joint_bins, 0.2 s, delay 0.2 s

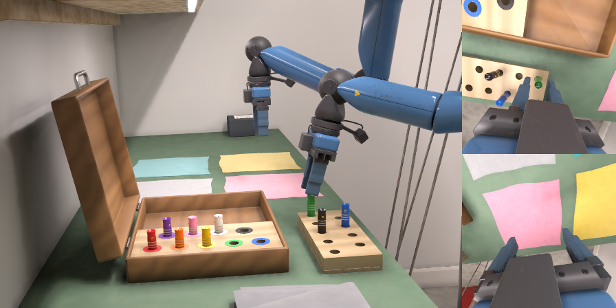R joints 21 0 115 0 -115 -22, 398 -340 161, 0 0 -100, 1 -100 0, 94. L joints -37 -16 118 -9 -90 36, 339 67 99, 26 1 -97, 0 -100 -1, 36. Torso joints 800. Base. Camera 583 1243 449, -6 -97 -22, -100 7 -4

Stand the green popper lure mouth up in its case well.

128 128 128 128 128 128 255 128 128 122 128 134 129 97 128 128 128 128
